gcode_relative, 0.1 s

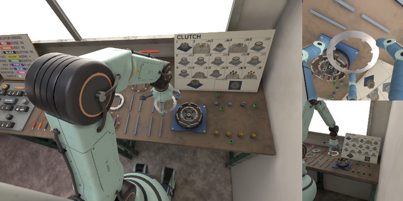R 372 -100 112, 1 1 -100, 100 -4 1, 103, tips 0 -59 146, 51 29 147, -52 29 147. Base. Camera 21 -212 810, 45 23 -87, 15 -97 -18

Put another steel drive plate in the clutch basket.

G91 G1 X-5.6 Y-23.6 Z0.5 A0.0 B-0.1 C-0.5 S87.6
